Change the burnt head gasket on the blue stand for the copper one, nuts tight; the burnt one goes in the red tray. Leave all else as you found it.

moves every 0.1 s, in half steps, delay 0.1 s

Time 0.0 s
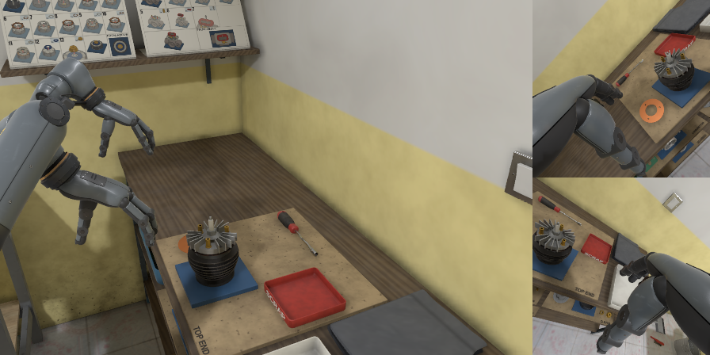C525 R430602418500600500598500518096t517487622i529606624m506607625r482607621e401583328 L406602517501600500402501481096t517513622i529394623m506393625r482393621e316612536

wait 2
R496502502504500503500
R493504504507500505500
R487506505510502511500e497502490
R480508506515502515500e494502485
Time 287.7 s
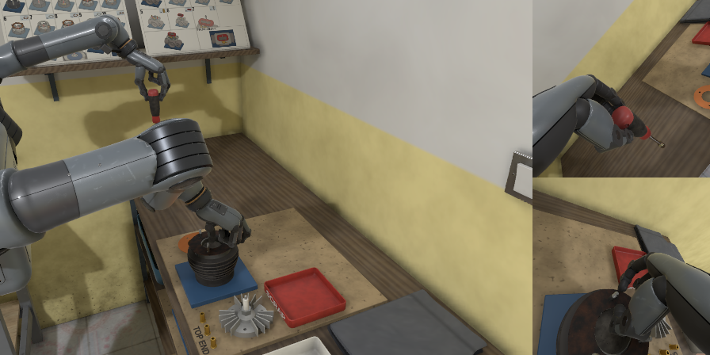C525 R473651481500600509598502480011t518526608i525563609m506544565r487541559e463559403 L412582577500600501401500488020t516472624i525433625m506440623r486457557e310556539

hold
hold
R499496498
hold
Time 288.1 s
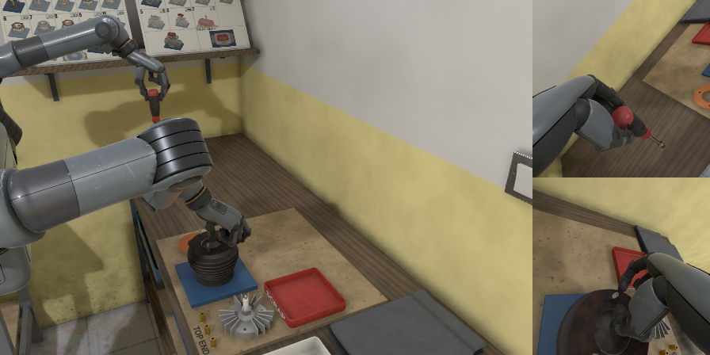C525 R473651481500600509598502480010t517527608i525563609m506544565r487542558e463559403 L412582577500600501401500488020t516472624i525433625m506440623r486457557e310556539

R500496500
R500496500
R500494500
R499492498
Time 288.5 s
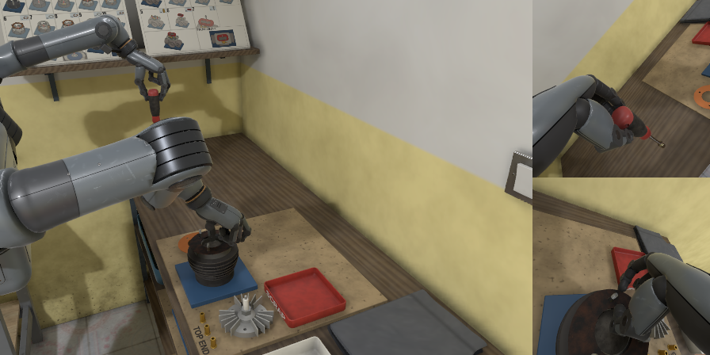C525 R473650481500600509598502480010t517527608i525563609m506544565r487542558e463558403 L412582577500600501401500488020t516472624i525433625m506440623r486457557e310556539

R499492498
R499490498
R500488500
R500488500
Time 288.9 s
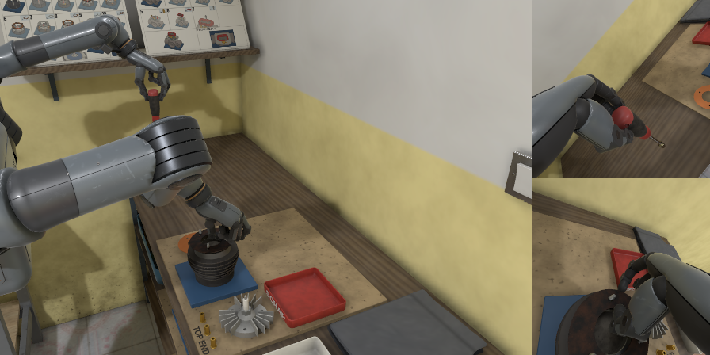C525 R473648481500600509598502480010t517527608i525563609m506544565r487542558e463557402 L412582577500600501401500488020t516472624i525433625m506440623r486457557e310556539

R499488498
R499486498
R499486498
R500486500e496484497
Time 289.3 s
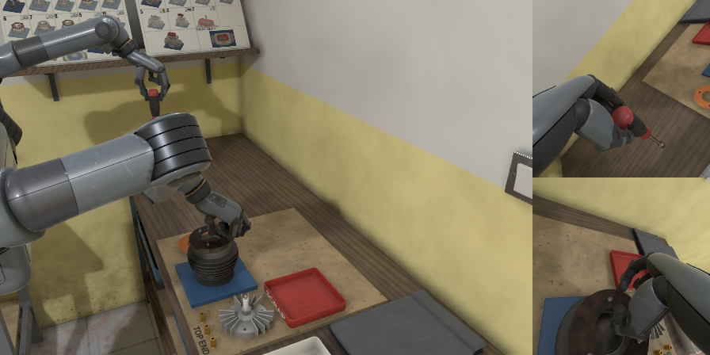C525 R473646481500600509598502480010t517527608i525563609m506544565r487542558e463556401 L412582577500600501401500488020t516472624i525433625m506440623r486457557e310556539

R500488500e497488499
R500490500
R499496498
hold
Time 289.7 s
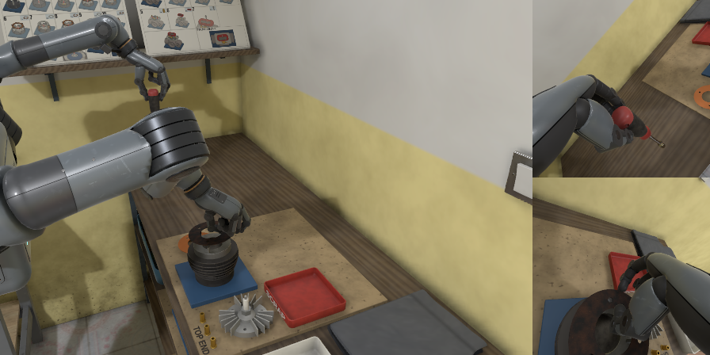C525 R473643481500600509598502480010t517527608i525563609m506544565r487542558e462554401 L412582577500600501401500488020t516472624i525433625m506440623r486457557e310555539

hold
R533496485500506500500
R567492472500514500500
R581496464501518502500
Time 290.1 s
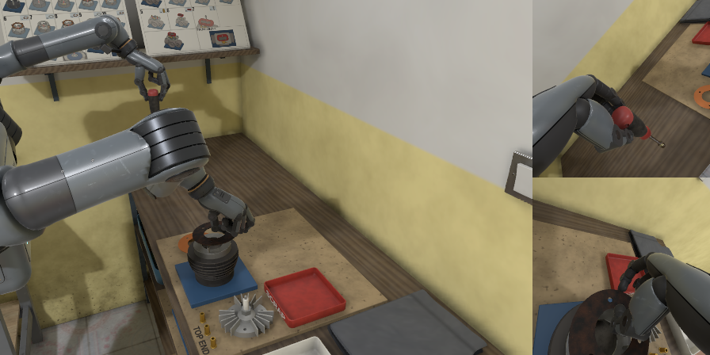C525 R478643479500600509597502477010t517527608i525563609m506544565r487542558e463554400 L412582577500600500401500488020t516472624i525433625m506440623r486457557e310555539

R581502464500520500500e506504477
R581504464500522500500e504504482
R581504464500522500500e503504485
R579504465500522500500
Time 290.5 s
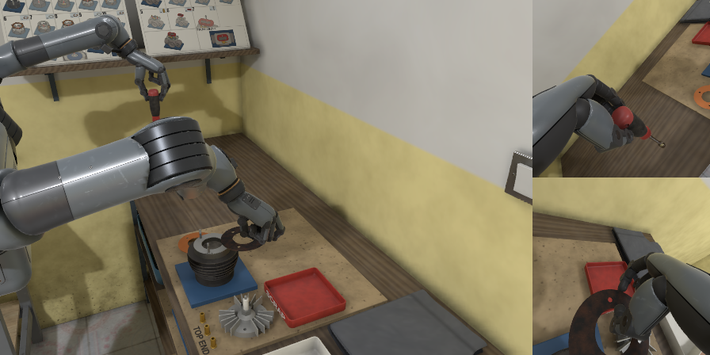C525 R495643471501600509593503462010t517527608i525563609m506544565r487542558e464555394 L412582577500600501401500488020t516472624i525433625m506440623r486457557e310556539

R579504465500522500500
R579508465501522497500
R575516467501520497500
R567530472500514500500
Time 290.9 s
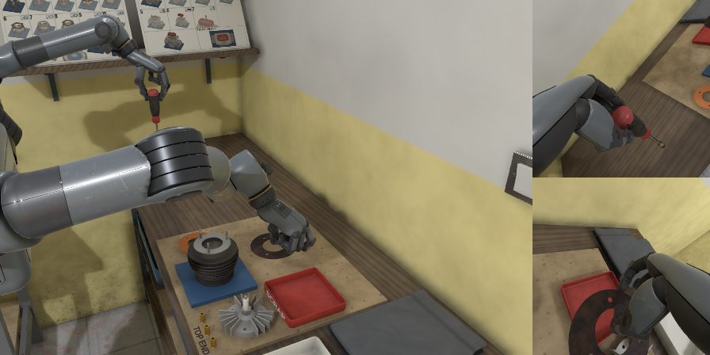C525 R512645463503600508585502448010t517527608i525563609m506544565r487542558e465558392 L412582577500600501401500488020t516472624i525433625m506440623r486457557e310556539

R558544476500508500500
R550558478e505536513
R540564481
R523544488
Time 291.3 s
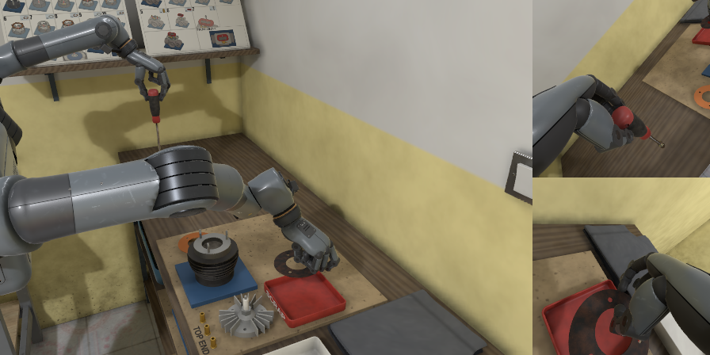C525 R525656458503600508582502443010t517527608i525563609m506544565r487542558e466566394 L412582577500600501401500488020t516472624i525433625m506440623r486457557e310556539

hold
R500498500
hold
R499502498
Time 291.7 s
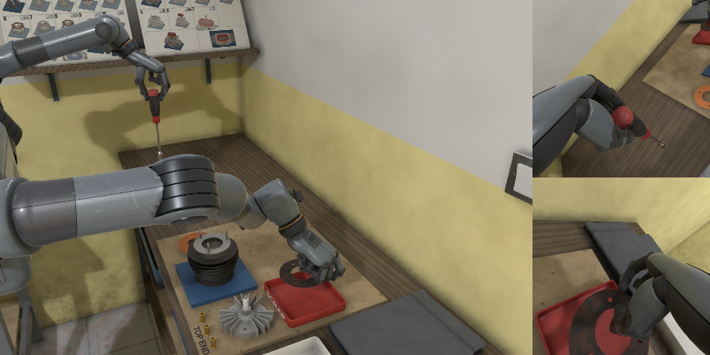C525 R526659457503600508582502443010t517527608i525563609m506544565r487542558e467569395 L412582577500600501401500488020t516472624i525433625m506440623r486457557e310556539

R497526499
R496552497
R496560497
R496556500
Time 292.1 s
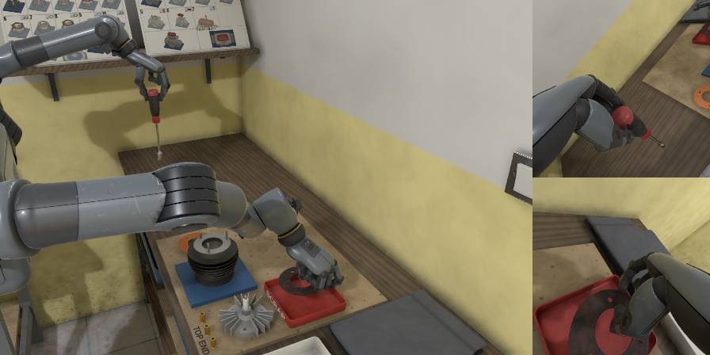C525 R526667457503600508582502443010t517527608i525563609m506544565r487542558e467573395 L412582577500600501401500488020t516472624i525433625m506440623r486457557e310556539

R497546499e497524515
R498536501i500498500
R500524500t500501500i500499500
R499518498t500499500i500501500
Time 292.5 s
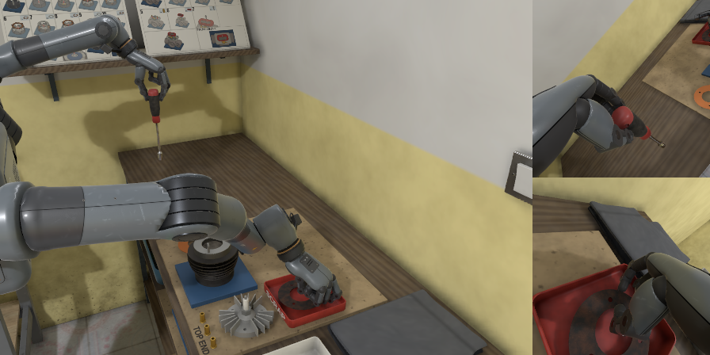C525 R526676457503600508582502444010t517527608i525563609m506544565r487542558e466579398 L412582577500600501401500488020t516472624i525433625m506440623r486457557e310555539

Rt500498500
Rt500497500i500503500
Rt500497500i500503500
Rt500497500i500506500m500500503r500499503
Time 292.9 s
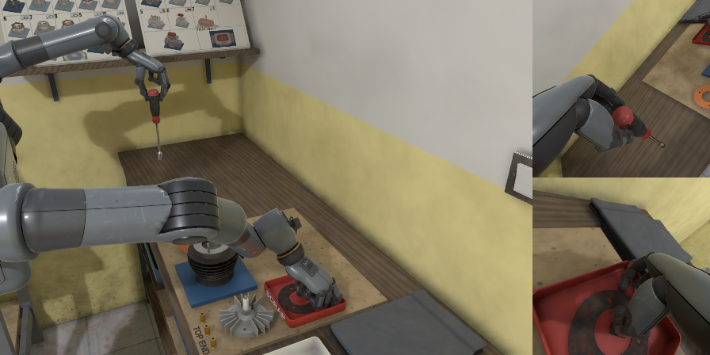C525 R526678457503600508583502444014t517524608i526565609m506544565r487542558e466581399 L412582577500600501401500488020t516472624i525433625m506440623r486457557e310555539

R498500501m500500506r500499505
R496500502m500500506r500499505
Rm500500505r500499505
R496500500t500501500m500500504r500499504
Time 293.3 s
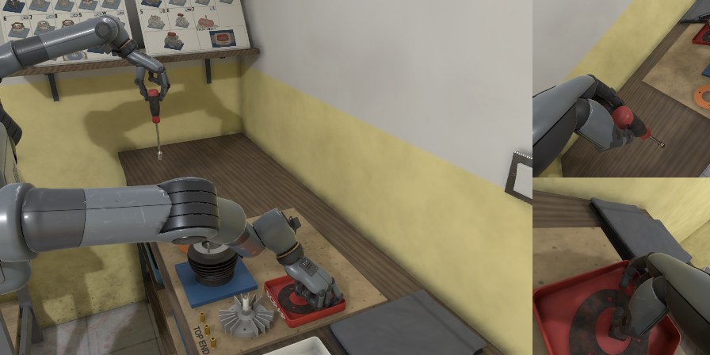C525 R525678457503600508582502444018t517522608i526570609m506544571r487541563e466581399 L412582577500600501401500488020t516472624i525433625m506440623r486457557e310555539

hold
hold
hold
R500474500
R498444501500498500500
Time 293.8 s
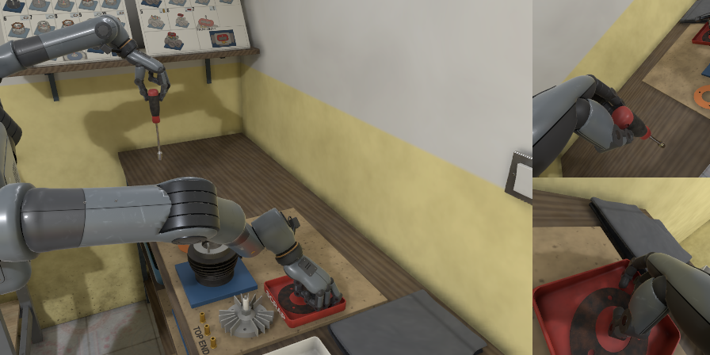C525 R525678457503600508582502444018t517523608i526570609m506544575r487540566e466580399 L412582577500600501401500488020t516472624i525433625m506440623r486457557e310555539

R493418504500486500500
R486406503500470500500e504426455
R485396506500460500500e498418449
R481398508500458500500
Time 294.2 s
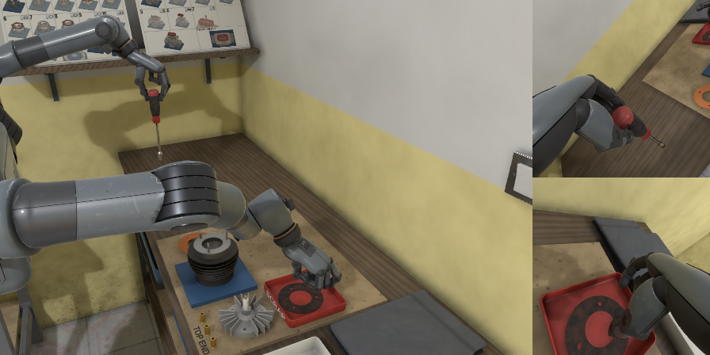C525 R523662458503600509588502453018t517523608i526570609m506544575r487540566e467569392 L412582577500600500401500488020t516472624i525433625m506440623r486457557e310556539

R468412512500464500500
R452434521500472500500
R431464532499484503500
R412486539e494480519
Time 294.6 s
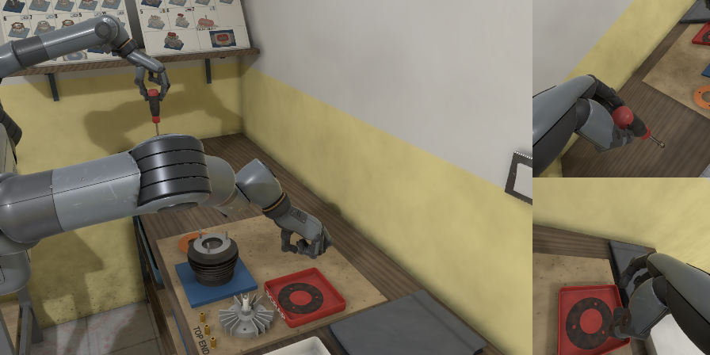C525 R516643461501600509598501478018t517523608i526570609m506544575r487540566e465557383 L412582577500600501401500489020t516472624i525433625m506440623r486457557e310556539

R403498544e494484535
R402502545e495492541
R401504543e494496544
R401502543500500500500e492496549
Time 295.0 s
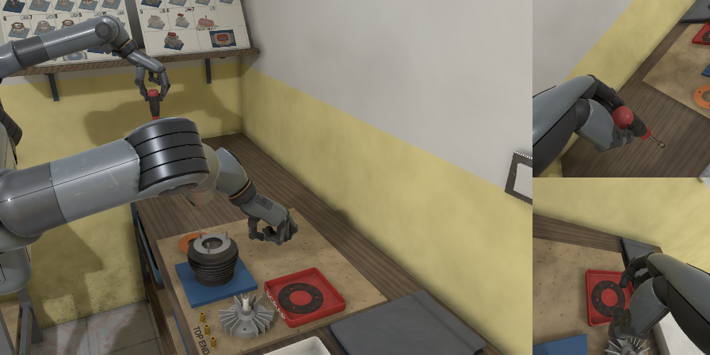C525 R496642470500600509598502480018t517523608i526570609m506544575r487540566e464553388 L412582577500600501401500488020t516472624i525433625m506440623r486457557e310556539

R401502543e490500555
R406502540e489502553
R441502525
hold
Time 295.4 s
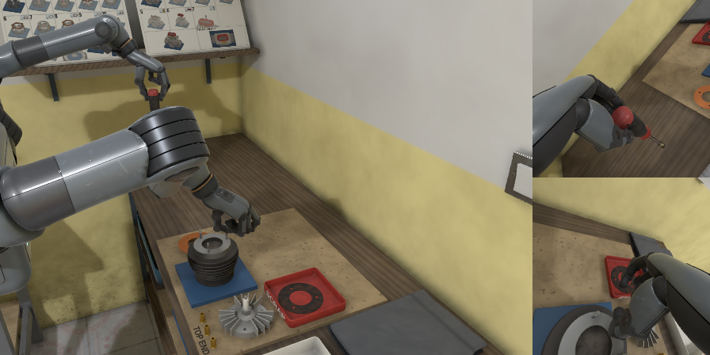C525 R475642480500600509598502480018t517523608i526570609m506544575r487540566e462553399 L412582577500600501401500488020t516472624i525433625m506440623r486457557e310556539

hold
hold
R502500499
R497500508t500497500i500503500
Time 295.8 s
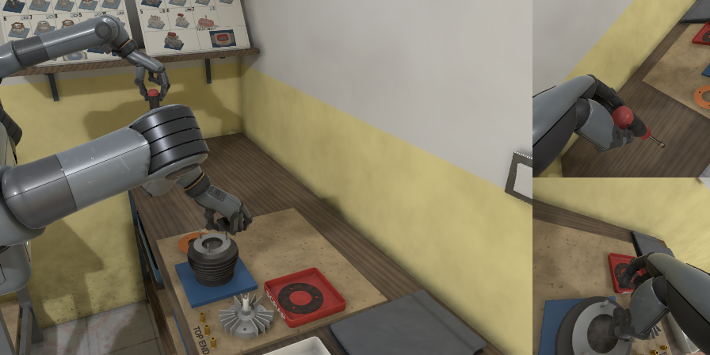C525 R473642481500600509598502480018t517523608i526570609m506544575r487540566e462553401 L412582577500600501401500488020t516472624i525433625m506440623r486457557e310556539

R484500542496500500500
R470500581493500499500
R463500601491500500500e459520603
R463502601491498500500
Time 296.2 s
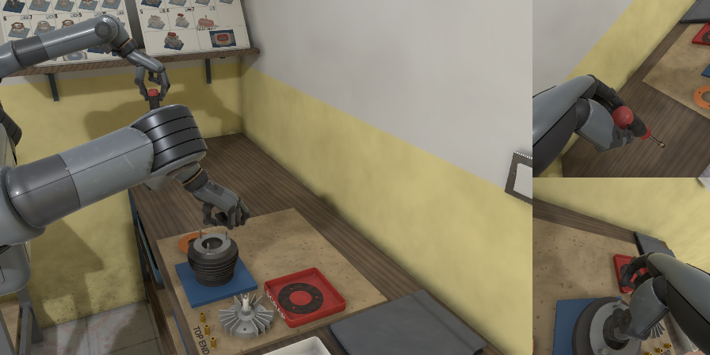C525 R470642490500600506598502480021t517520608i526573609m506544575r487540566e460556410 L412582576500600501401500489020t516472624i525433625m506440623r486457557e310556539

R466512595493498499500
R469528582495500498500
R475552568
R480576556e450562556
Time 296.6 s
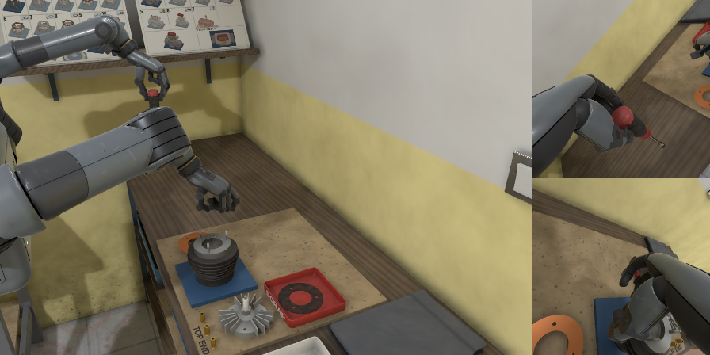C525 R463645510500600500598500481022t517520608i526573609m506544575r487540566e449564430 L412582577500600501401500488020t516472624i525433625m506440623r486457557e310556539

R486590541502498499500e456570546
R490592528e469586523
R496582514503498492500e477586512
R499564503503500485500e480570504
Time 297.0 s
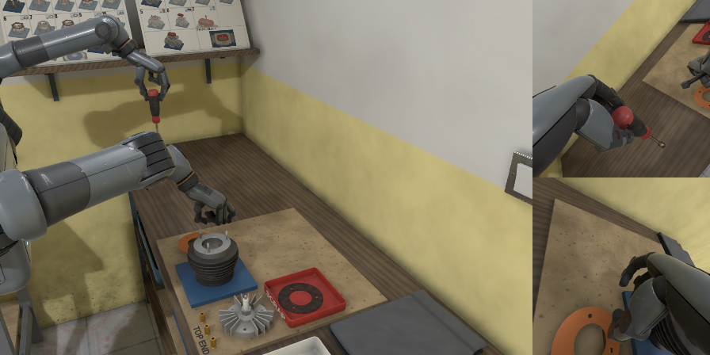C525 R459663520500600499598500481022t517520608i526573609m506544575r487540566e439580440 L412582577500600501401500488020t516472624i525433625m506440623r486457557e310556539

R501536497
hold
hold
hold
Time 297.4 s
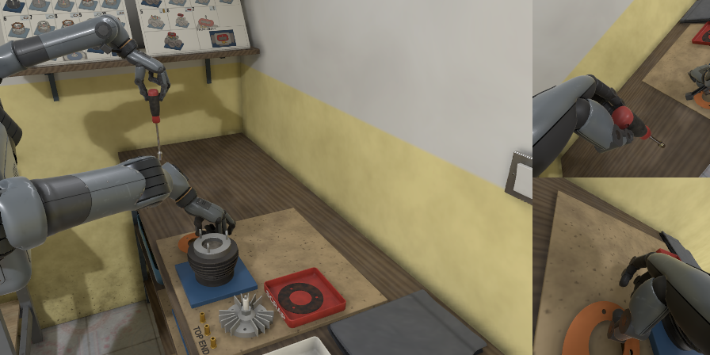C525 R459672521506600500598494481022t517520608i526573609m506544575r487540566e436589441 L412582577500600501401500488020t516472624i525433625m506440623r486457557e310556539

R501500497
R501504497
R499508498499498498500
R499510498e498516496
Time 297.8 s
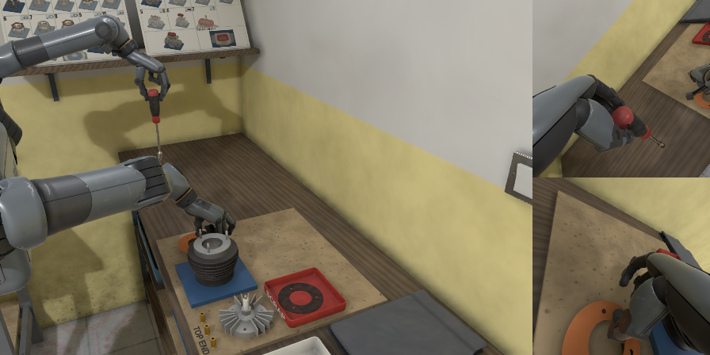C525 R459672520506600500598494481022t517520608i526573609m506544575r487540566e437589441 L412582577500600501401500488020t516472624i525433625m506440623r486457557e310556539

R499512498e500520496
R499512498e498516496
R497510499e498514496
R500510500e497514495
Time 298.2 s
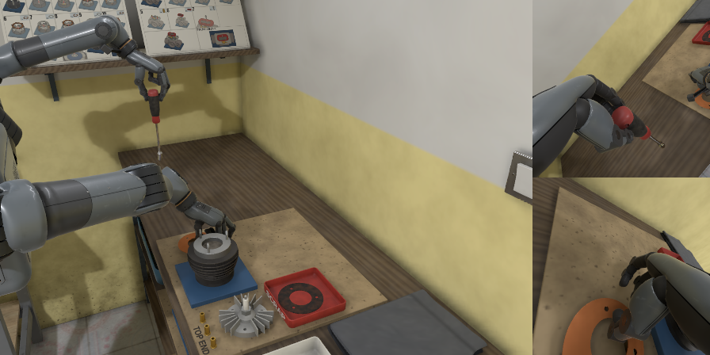C525 R459675520507600500598493482022t517520608i526573609m506544575r487540566e436593440 L412582577500600501401500488020t516472624i525433625m506440623r486457557e310556539

R500512500
R500512500
R499498498t501499500
hold
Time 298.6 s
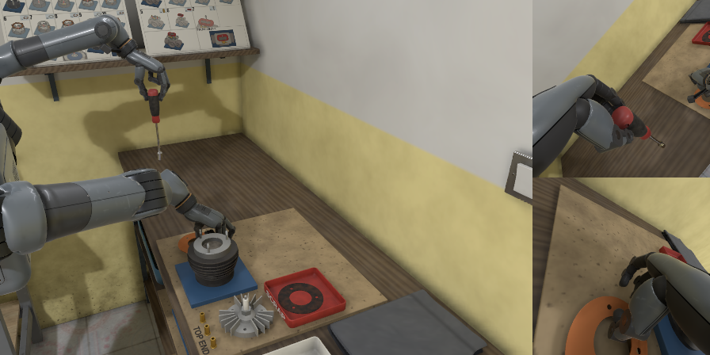C525 R459676520507600500598493482021t517520607i526573609m506544575r487540566e435595440 L412582577500600501401500488020t516472624i525433625m506440623r486457557e310556539

R503500501
hold
hold
hold
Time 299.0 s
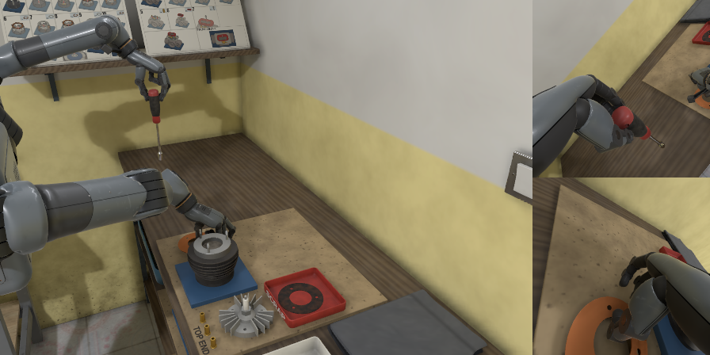C525 R459676520507600500598493482023t518519608i526573609m506544575r487540566e436595440 L412582577500600501401500488020t516472624i525433625m506440623r486457557e310556539

hold
R497500499504500503500t500501500i500499500
R494498497507500505500t500504499i500497499m500500499r500500499e520504487
R491498496508502507500t500502500i500498500m500500501r500500501
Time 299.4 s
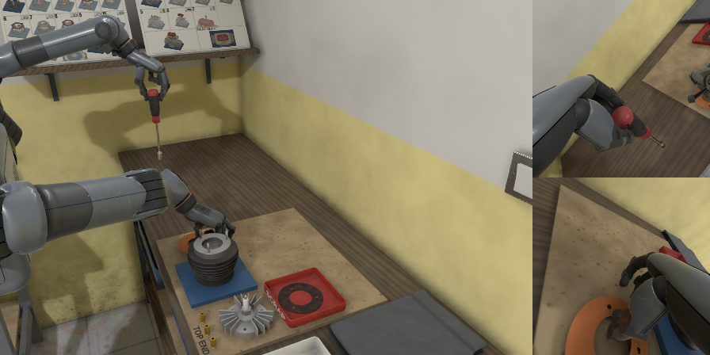C525 R458676520506600501598494482022t518519608i526573609m506544575r487540566e436594440 L412582577500600501401500488020t516472624i525433625m506440623r486457557e310556539

R490498498508502507500t499500500i500500501m500500501e517510480
R490500498508502507500t500499500i500501500
R494502497507502505500t500499500
R496506500505500504500
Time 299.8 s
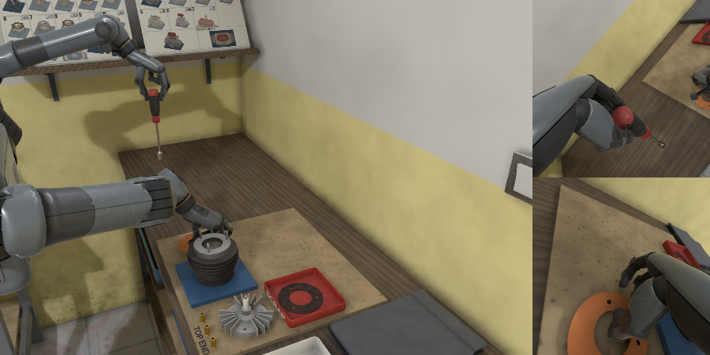C525 R456676520501600507598500481020t517521607i526572609m506544575r487540567e440596436 L412582577500600501401500488020t516472624i525433625m506440623r486457557e310556539

R498508501
R500506500
hold
hold
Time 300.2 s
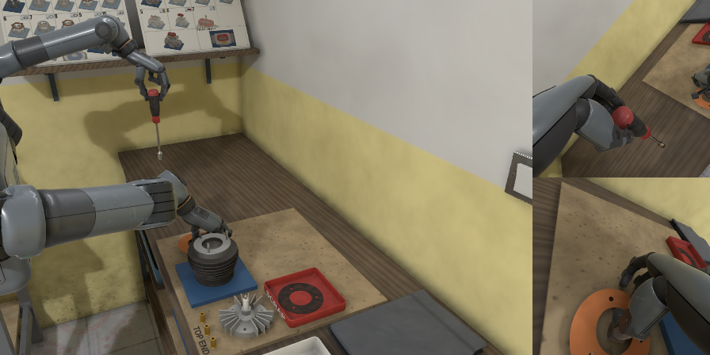C525 R456677520499600509598502481021t517521607i526572609m506544575r487540567e441597435 L412582577500600501401500488020t516472624i525433625m506440623r486457557e310556539

hold
Rt500505500i500495500
hold
Ri500495500
Ri500495500
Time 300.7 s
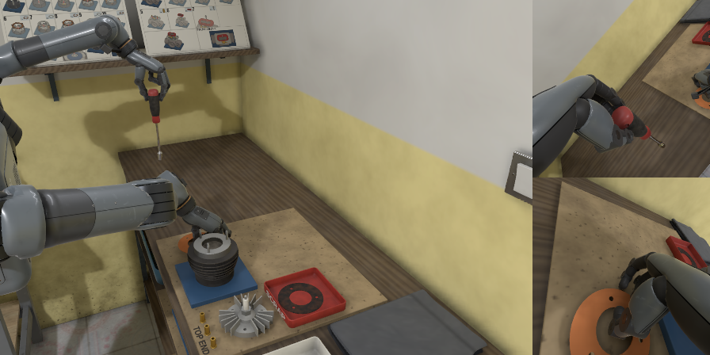C525 R456677520500600509598502481015t517524607i526568609m506544575r487540567e441597435 L412582577500600501401500488020t516472624i525433625m506440623r486457557e310556539

Rt500501500i500495500
Rt500502500i500495500
Rt500503500i500500501
Rt500501499i500499499m500500499r500500499
Rt500502499i500497498m500500497r500500497
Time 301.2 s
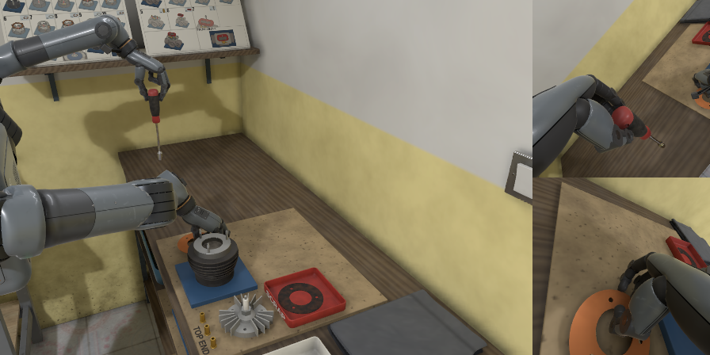C525 R456677520500600509598502481011t517526608i525564609m506544575r487540567e441597435 L412582577500600501401500488020t516472624i525433625m506440623r486457557e310556539

hold
Rt501503499i500496499m500500497r500500497
Rm500500497r500500497
Rm500500497r500500497
Rt500503499m500500497r500500497
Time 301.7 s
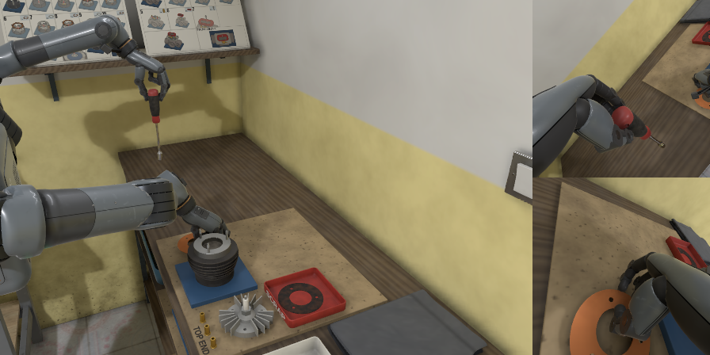C525 R456677520500600509598502481010t517527608i525563609m506544571r487540563e441597435 L412582577500600501401500488020t516472624i525433625m506440623r486457557e310556539

Rm500500497
Rm500500497r500501498
R502500499
R501498497
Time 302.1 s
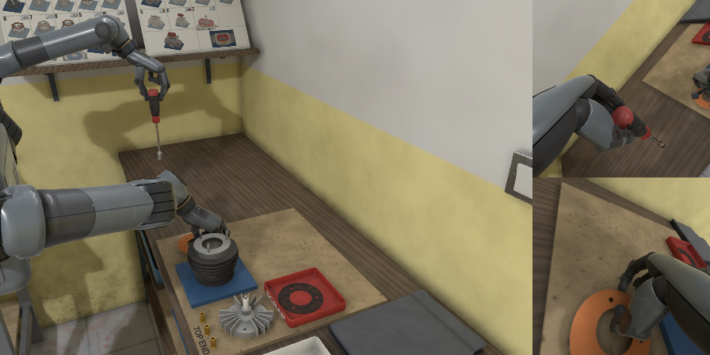C525 R456677520500600509598502481010t517527608i525563609m506544567r487540560e441597435 L412582577500600501401500488020t516472624i525433625m506440623r486457557e310556539

R499496498m500501499r500501499
R500496500
hold
R500498500
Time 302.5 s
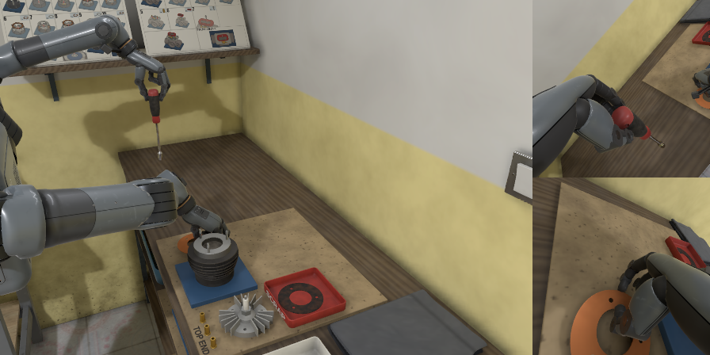C525 R456677520500600509598502481011t517527608i525563609m506545566r487542558e441597435 L412582577500600501401500488020t516472624i525433625m506440623r486457557e310556539

hold
R500496500
hold
R499496498
R499496498
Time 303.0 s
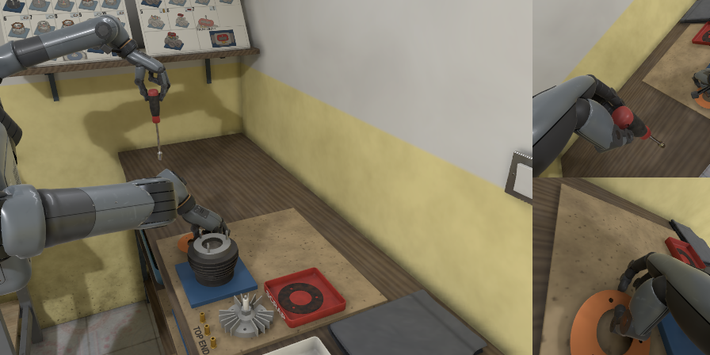C525 R456676520500600509598502481011t517527608i525563609m506545566r487542558e441597435 L412582577500600501401500488020t516472624i525433625m506440623r486457557e310556539

R500494500
R500494500
R500492500
R500492500
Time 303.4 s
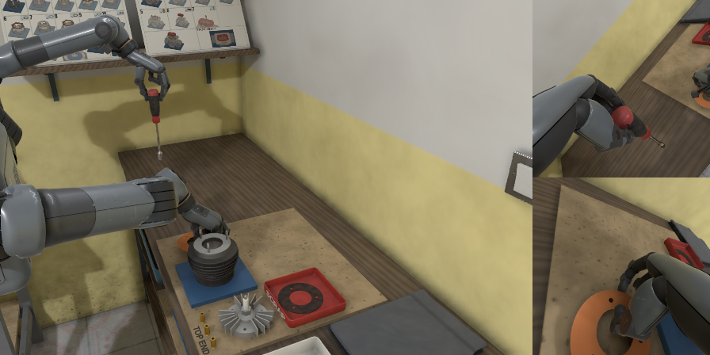C525 R456675520500600509598502481011t517527608i525563609m506545566r487542558e442596435 L412582577500600501401500488020t516472624i525433625m506440623r486457557e310556539

R499490498
R499488498
R500486500
R502486499
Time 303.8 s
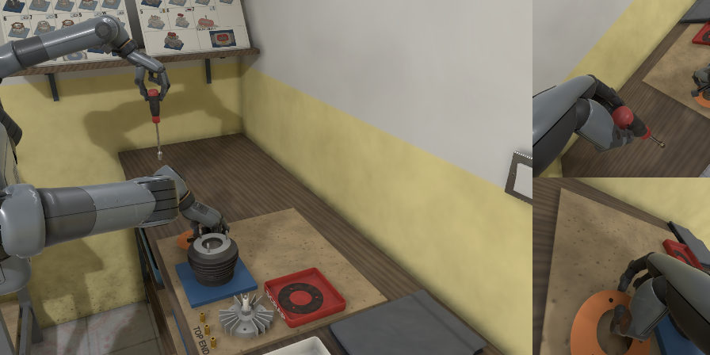C525 R456673520500600509598502481011t517527608i525563609m506545566r487542558e442595435 L412582577500600501401500488020t516472624i525433625m506440623r486457557e310556539

R502486499
R500486500
R499486498
R499490498t502503498
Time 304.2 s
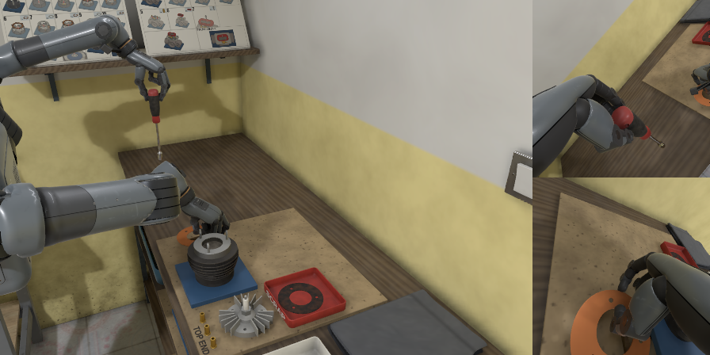C525 R456670520500600509598502481011t517527608i525563609m506545566r487542558e443594434 L412582577500600501401500488020t516472624i525433625m506440623r486457557e310556539

R499494498
hold
R500498500
hold
